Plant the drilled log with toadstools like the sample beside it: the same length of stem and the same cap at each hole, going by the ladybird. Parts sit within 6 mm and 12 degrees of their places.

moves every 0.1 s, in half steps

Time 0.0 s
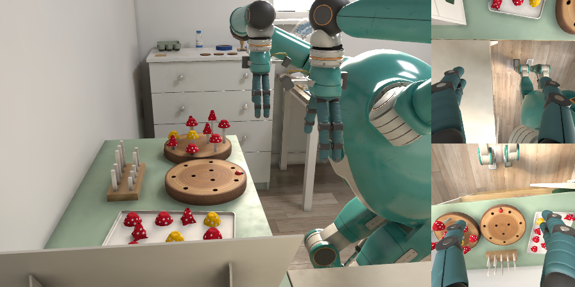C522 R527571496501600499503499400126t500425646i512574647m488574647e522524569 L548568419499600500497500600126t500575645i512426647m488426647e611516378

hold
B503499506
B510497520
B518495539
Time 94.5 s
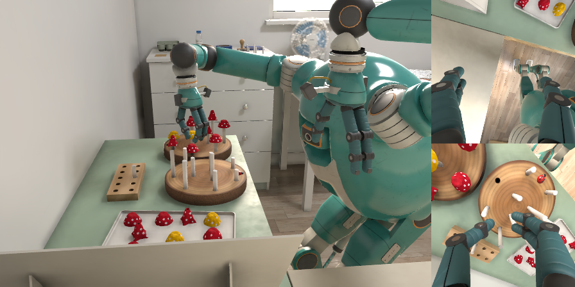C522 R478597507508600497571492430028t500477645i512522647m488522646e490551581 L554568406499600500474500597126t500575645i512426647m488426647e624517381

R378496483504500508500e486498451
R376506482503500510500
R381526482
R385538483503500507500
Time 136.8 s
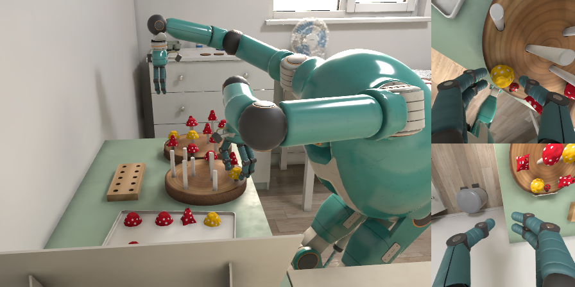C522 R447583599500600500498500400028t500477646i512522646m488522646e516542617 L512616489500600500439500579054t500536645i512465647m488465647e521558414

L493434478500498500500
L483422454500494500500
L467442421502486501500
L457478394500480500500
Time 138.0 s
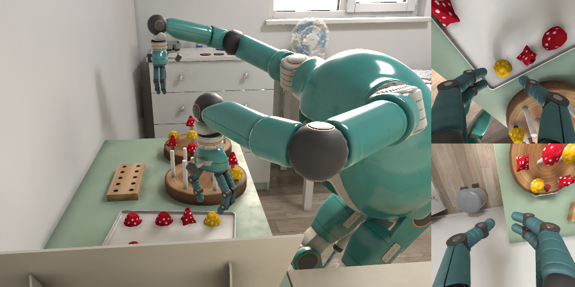C522 R447583599500600500498500400028t500477646i512522646m488522646e516542617 L495618446499600501421499561054t500536645i512465647m488465647e539559385

hold
L500502500t500499500i500501500m500501500
L500516500498500499500t500495500i500505500m500505500
L500534503e495508504
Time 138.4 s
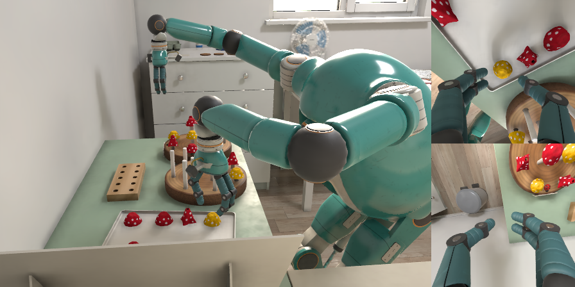C522 R447583599500600500498500400028t500477646i512522646m488522646e516542617 L495620446500600500421500561050t500534646i512467647m488467647e539560385

L500542503t500495500i500506500m500505500
L499540502t500495500i500506500m500505500
L500530500t500495500i500506500m500505500
L500520500t500495500i500506500m500505500
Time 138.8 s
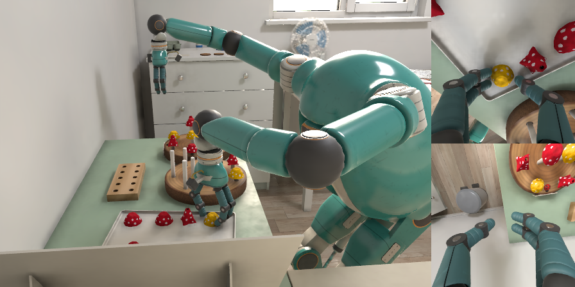C522 R447583599500600500498500400028t500477646i512522646m488522646e516543617 L495628446500600500421500561037t500528646i512474647m488473647e538563386

Lt500495500i500506500m500505500
Lt500495500i500506500m500505500
Lt500499500i500501500m500505500
Lt500499500i500502500m500501500
Lt500495499i500504499m500503499
hold
Li500505499
Lm500503499
hold
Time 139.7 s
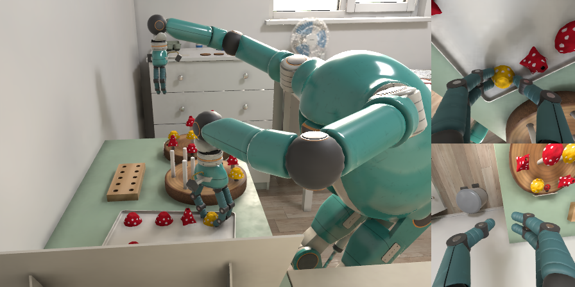C522 R447583599500600500498500400028t500477646i512522646m488522646e516543617 L495628446500600500421500561031t500525646i512477647m488477647e538564386

L500488500
L500470503
L500442517t500495499
L502422536t500496499i500503499m500503500
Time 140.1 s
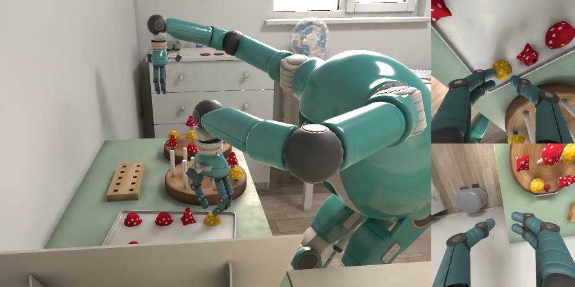C522 R447583599500600500498500400028t500477646i512522646m488522646e516543617 L495620449500600500421500561023t500521645i512481646m488479646e538561386

L504414561
L504432564t500496501i500504501m500504501
L502466538t500497501i500503501m500504501
Lt500497500i500504500m500504500
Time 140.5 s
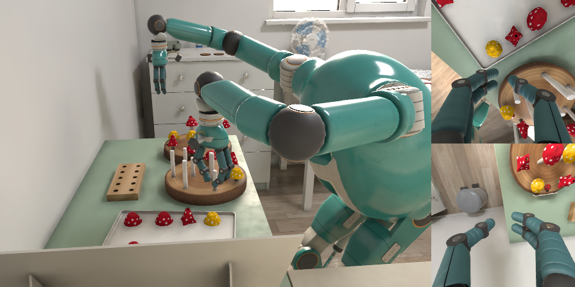C522 R447583599500600500498500400028t500477646i512522646m488522646e516543617 L495608458500600500421500561016t500517645i512484647m488483647e532554393

Lt500495500i500506500m500506500
L500500500t500495500m500506500
Lt500496500i500505500m500505500
Lt500495500i500506500m500506500
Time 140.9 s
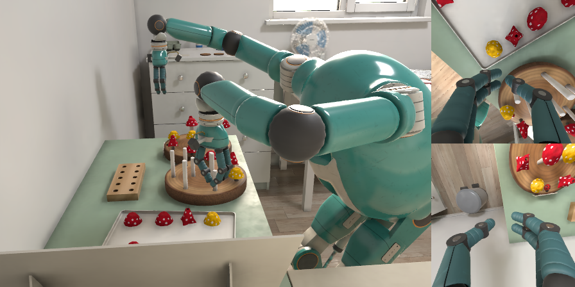C522 R447583599500600500498500400028t500477646i512522646m488522646e516543617 L495608458500600500421500561004t500511645i512490647m488490647e532554393

Lt500500501i500500499m500500499
L499500494t500511500i500488500m500489500
L500500490t500520500i500479500m500480500
L500502486t500524499i500476500m500476500
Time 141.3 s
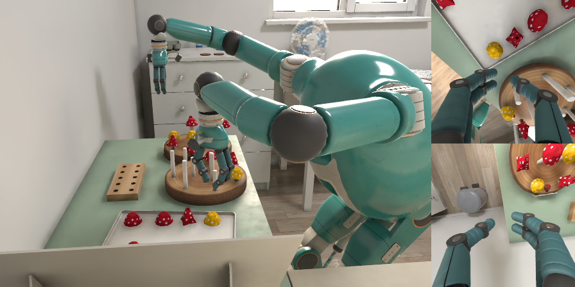C522 R447583599500600500498500400028t500477646i512522646m488522646e516543617 L495608457500600500421500561029t500524646i512478647m488478647e533554393

L499502484t500517500i500483500
L498510479i500490500
L497522476t500503500
L500530473
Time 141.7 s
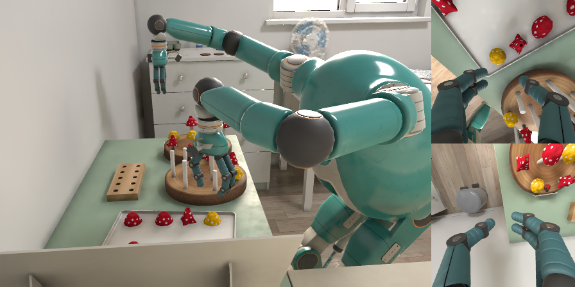C522 R447583599500600500498500400028t500477646i512522646m488522646e516543617 L495612452500600500421500561054t500537646i512465647m488465646e535556390

L498532472
L499526477
L499518484
L498512489
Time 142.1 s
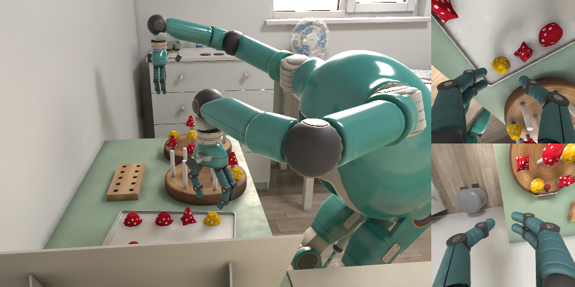C522 R447583599500600500498500400028t500477646i512522646m488522646e516543617 L495616448500600500421500561055t500537646i512465647m488465646e537558387

L500512490
L500510493
hold
hold
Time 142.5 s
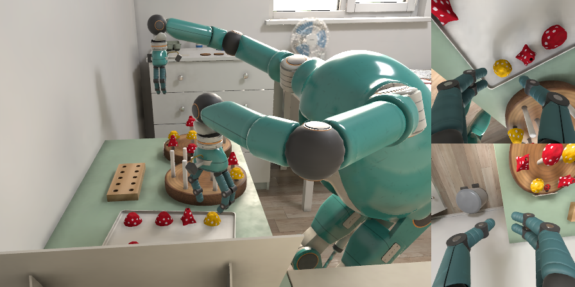C522 R447583599500600500498500400028t500477646i512522646m488522646e516543617 L495618447500600500421500561055t500537646i512465647m488465646e538559386

L500516500t500498500i500502500m500501500
L500534500t500495500i500505500m500505500
L500544500t500495500i500505500
L500542500t500495500i500505500m500505500
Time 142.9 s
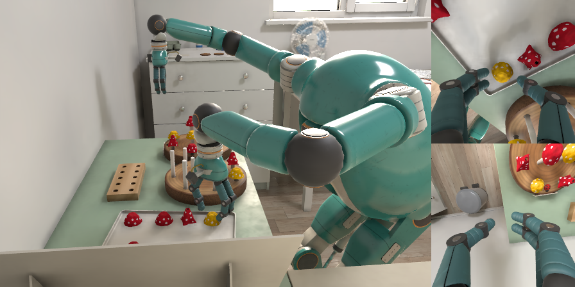C522 R447583599500600500498500400028t500477646i512522646m488522646e516543617 L495625447500600500421500561047t500532646i512469647m488469646e538562386

L500532500t500495500i500505500m500505500
L500520500t500495500i500505500m500505500
L498508499t500495500i500506500m500505500
Lt500495500i500506500m500505500
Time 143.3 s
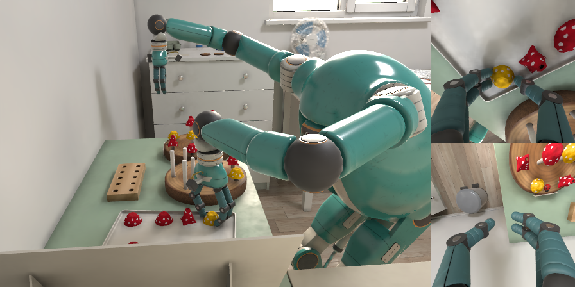C522 R447583599500600500498500400028t500477646i512522646m488522646e516543617 L494628447500600500421500561035t500527646i512475647m488474646e538565386

Lt500495500i500506500m500505500
Lt500495500i500506500m500505500
Lt500500499i500500499m500501500
Lt500496499i500503499m500502500
Lt500495498m500502499
Li500504499
L501500498t500495499
L500488500
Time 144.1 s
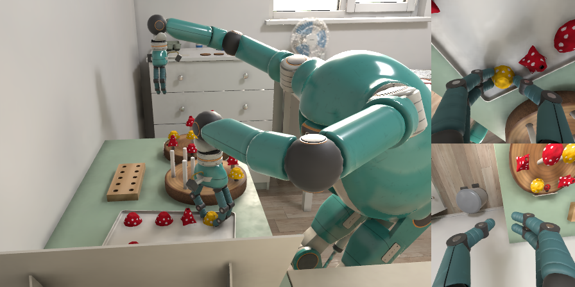C522 R447583599500600500498500400028t500477646i512522646m488522646e516543617 L495628447500600500421500561031t500525645i512477647m488477646e538565386

L500470503
L501442516
L503420534t500498500i500502500m500502500
L504412561t500498500i500502500m500502500e468452539
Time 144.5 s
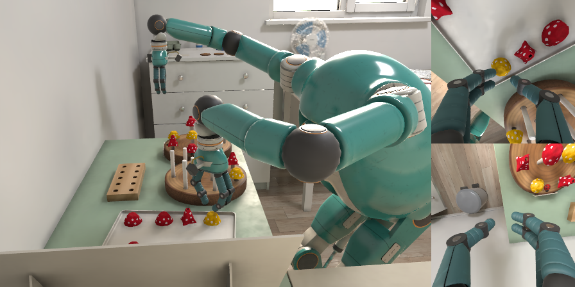C522 R447583599500600500498500400028t500477646i512522646m488522646e516543617 L495617450500600500421500561024t500521645i512481646m488479646e537560388

L503430566t500497501i500503501m500504501
L501466537t500497501i500504501
L500494507t500496500i500504500m500504500
Lt500495500i500505500m500505500
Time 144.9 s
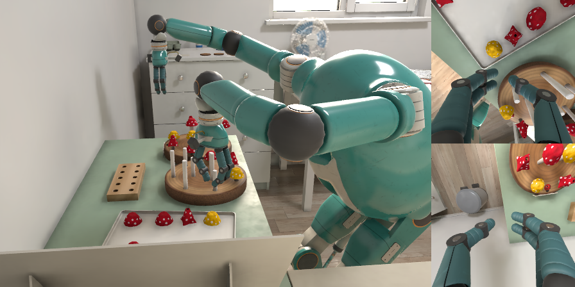C522 R447583599500600500498500400028t500477646i512522646m488522646e516543617 L495608459500600500421500561017t500517645i512484647m488482647e532554394

L500500500t500495500i500505500m500505500
Lt500496500i500505500m500505500
Lt500495500i500505500m500505500
Lt500495500i500505500m500505500
